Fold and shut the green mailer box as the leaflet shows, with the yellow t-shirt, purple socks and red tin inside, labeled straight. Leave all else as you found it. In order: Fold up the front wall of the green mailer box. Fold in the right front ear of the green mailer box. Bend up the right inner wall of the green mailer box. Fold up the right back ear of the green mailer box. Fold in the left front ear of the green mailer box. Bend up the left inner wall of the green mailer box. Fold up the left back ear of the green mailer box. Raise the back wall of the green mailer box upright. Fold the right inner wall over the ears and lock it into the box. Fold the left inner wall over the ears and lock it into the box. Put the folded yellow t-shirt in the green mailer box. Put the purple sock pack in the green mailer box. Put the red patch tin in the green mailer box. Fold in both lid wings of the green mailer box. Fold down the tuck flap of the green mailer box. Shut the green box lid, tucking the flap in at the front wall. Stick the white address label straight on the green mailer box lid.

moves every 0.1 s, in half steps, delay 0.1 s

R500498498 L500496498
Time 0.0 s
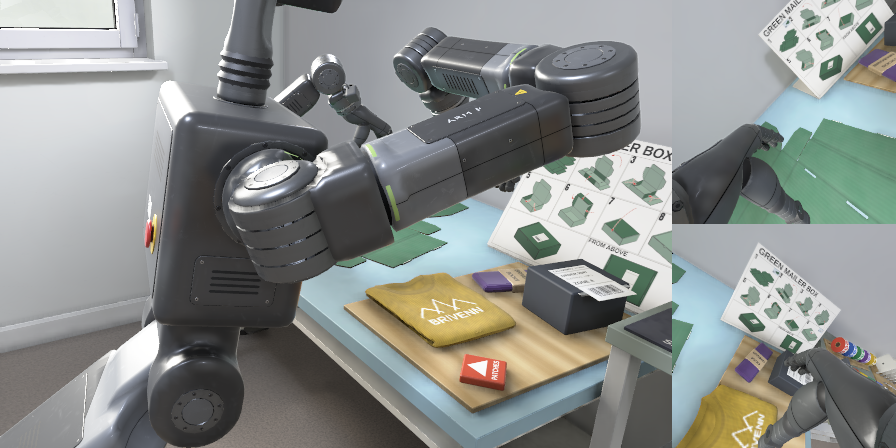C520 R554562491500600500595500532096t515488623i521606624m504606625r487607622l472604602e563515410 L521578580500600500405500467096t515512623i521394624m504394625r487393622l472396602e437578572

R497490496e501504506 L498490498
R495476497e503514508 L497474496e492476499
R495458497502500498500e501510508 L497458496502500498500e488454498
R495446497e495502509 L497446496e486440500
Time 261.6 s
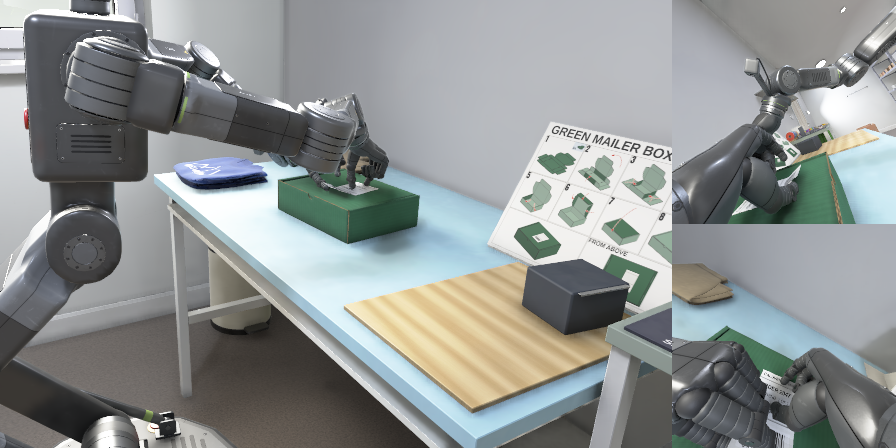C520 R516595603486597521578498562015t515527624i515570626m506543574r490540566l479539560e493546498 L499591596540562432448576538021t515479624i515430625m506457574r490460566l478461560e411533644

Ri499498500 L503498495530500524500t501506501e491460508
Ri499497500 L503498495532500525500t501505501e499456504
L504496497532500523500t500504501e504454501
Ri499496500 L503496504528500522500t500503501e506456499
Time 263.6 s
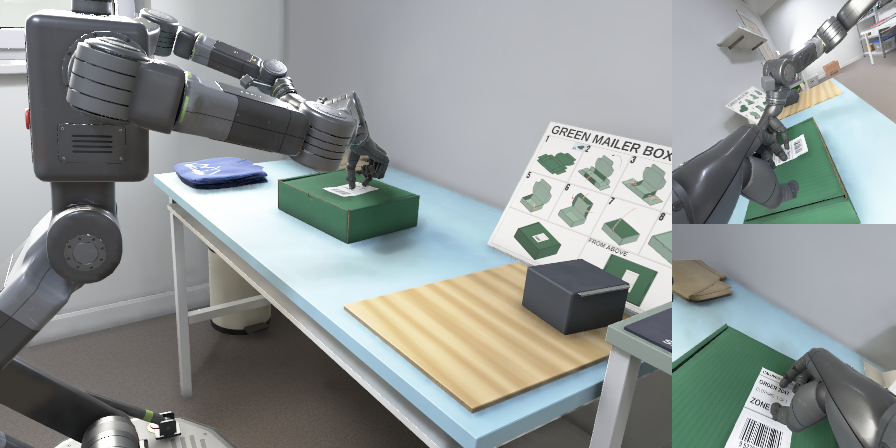C520 R515593601485597519579500561012t514526624i515563625m506543574r490540566l479539560e494546496 L478574625515593465429535562018t515477625i515430625m506457574r490460566l478461560e383517650

R456490463t501500500i500503500 L457466545
R458496466i500504501 L482486515
R474510478
R490524489e499508496
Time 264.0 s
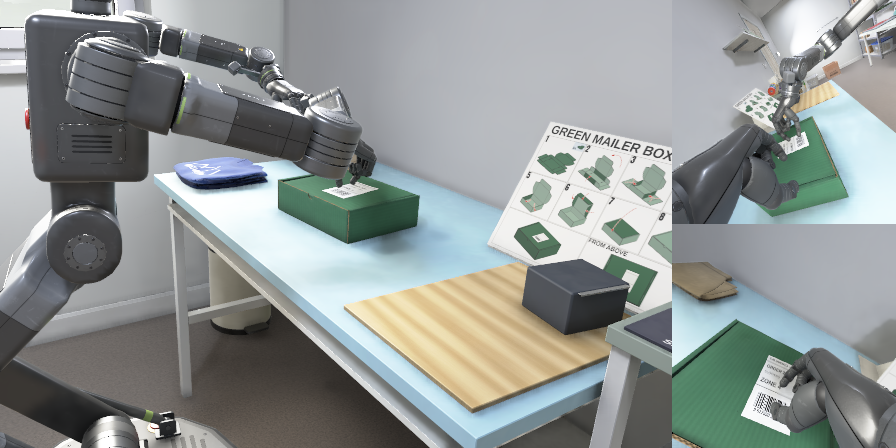C520 R507593595485597519579500561014t515526624i515567626m506543574r490540566l479539560e496548490 L472570631515593465429535562018t515477625i515430625m506457574r490460566l478461560e377517650

R496530499e496508503
R498526498
R495524497
R495522497
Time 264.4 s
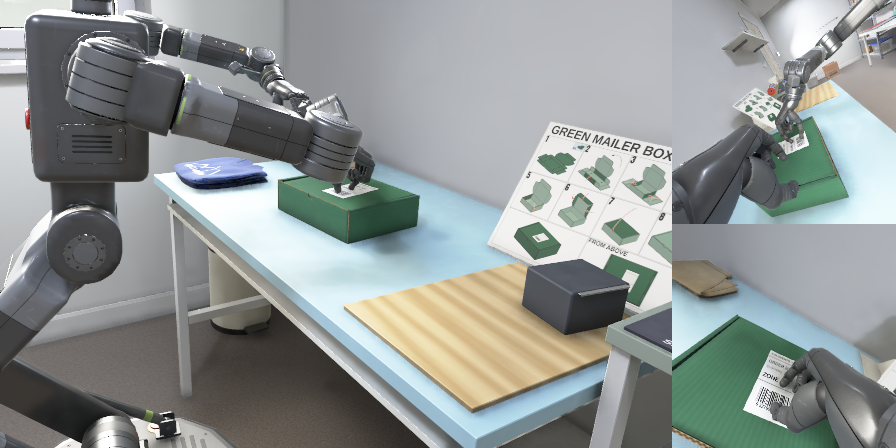C520 R507595595486597520579499561013t515527624i515566625m506543574r490540566l479539560e496548490 L472570631515593465429535562018t515477625i515430625m506457574r490460566l478461560e377517650

R498498498i499502500
R497470496
R509436478
R521416452
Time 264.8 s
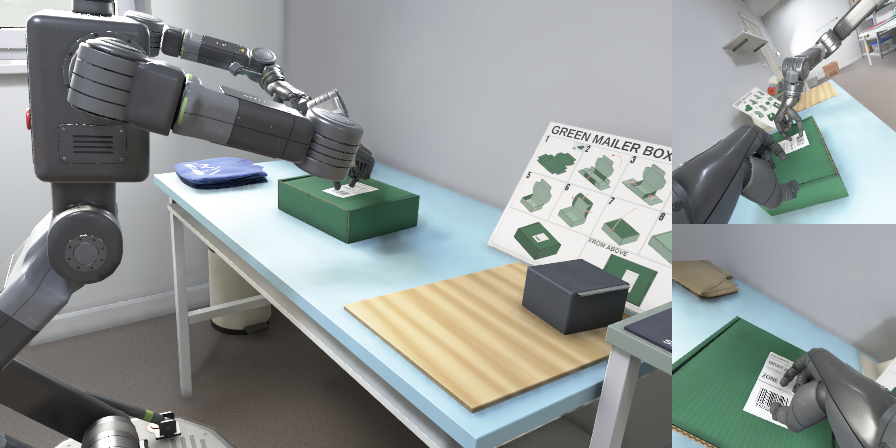C520 R507589593485597519579500562014t515526624i515568625m506544574r490540566l479539560e497546488 L473571631515592465429535562018t515477625i515430625m506457574r490460566l478461560e378517650

R533422430e525460439
R542442420e521466432
R550454417e517474426
R549464415e512482425
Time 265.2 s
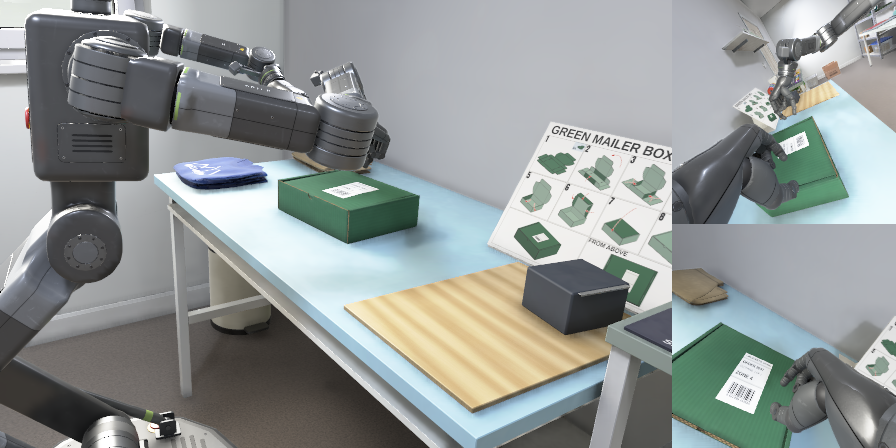C520 R516576578485597519579500561014t515526624i515568625m506543574r490540566l479539560e502539473 L473570631515593465429535562018t515477625i515430625m506457574r490460566l478461560e377517650

R549464415e508482424
R548466417
R532474444
hold
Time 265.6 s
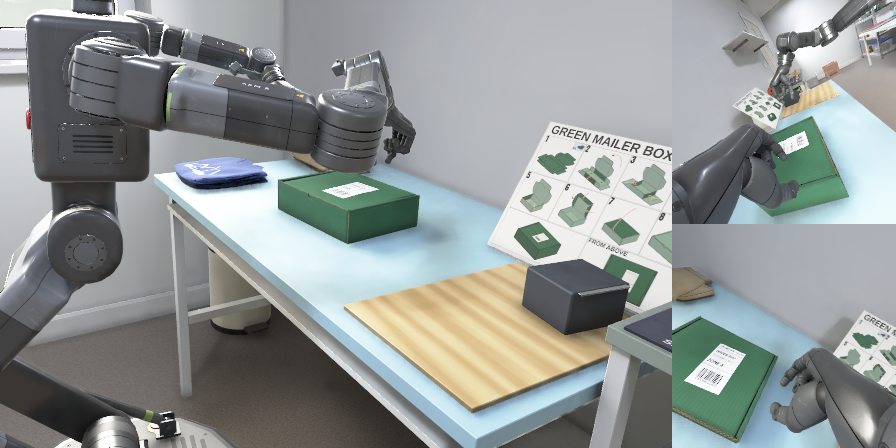C520 R526570562485597519579500561014t515526624i515568625m506543574r490540566l479539560e503535459 L473570631515593465429535562018t515477625i515430625m506457574r490460566l478461560e377517650

hold
hold
hold
R499498496
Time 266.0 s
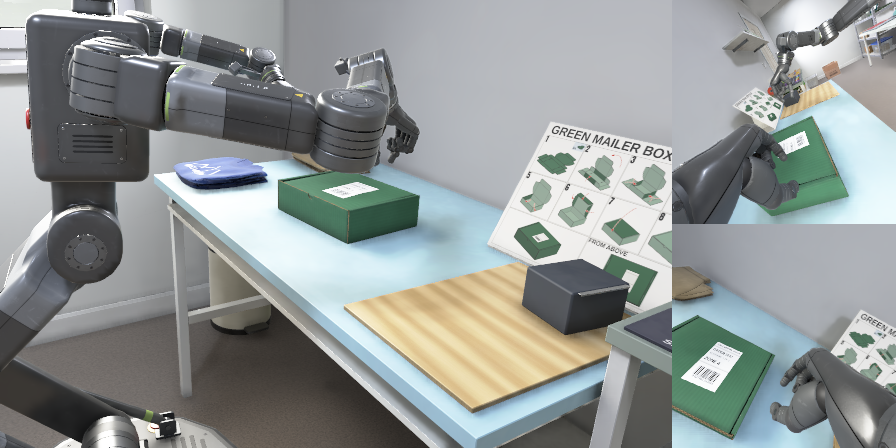C520 R526570562485597519579500562014t515526624i515568625m506543574r490540566l479539560e503535459 L473571631515593465429535562018t515477625i515430625m506457574r490460566l478461560e377517650

R501498494 L499496494
R501498492 L499496494
L499496496
hold
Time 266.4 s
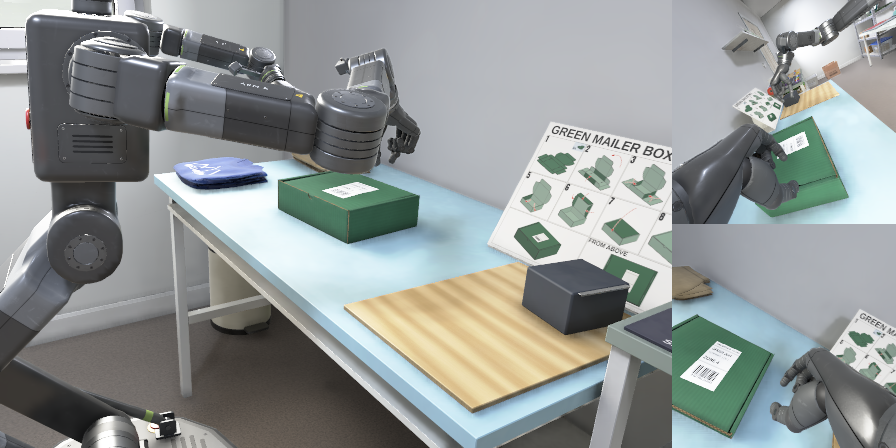C520 R526570561485597519579500561014t515526624i515568625m506543574r490540566l479539560e503535459 L473570631515593465429535562018t515477625i515430625m506457574r490460566l478461560e377517650

hold
hold
R500498498
hold
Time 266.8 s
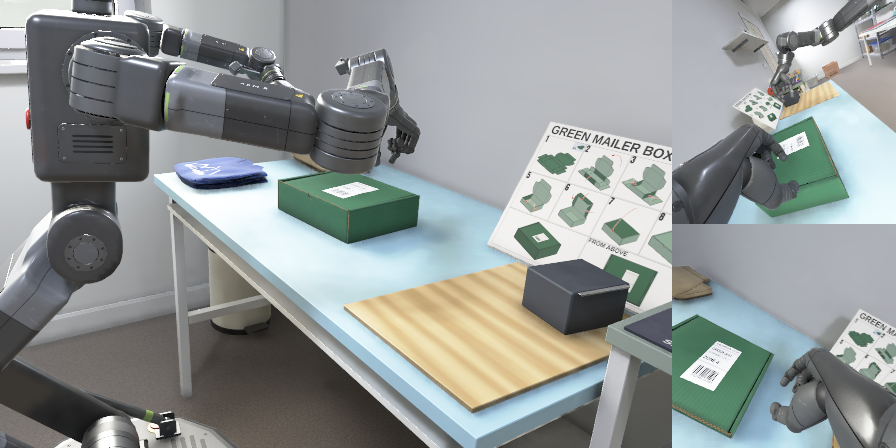C520 R526570561485597519579500562014t515526624i515568625m506543574r490540566l479539560e503535459 L473570631515593465429535562018t515477625i515430625m506457574r490460566l478461560e377517650

hold
hold
hold
hold
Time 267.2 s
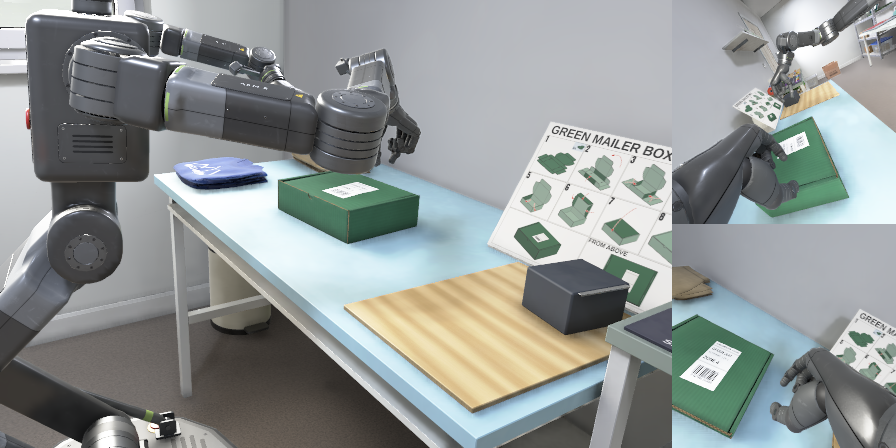C520 R526570561485597519579500562014t515526624i515568625m506543574r490540566l479539560e503535459 L473570631515593465429535562018t515477625i515430625m506457574r490460566l478461560e377517650

done
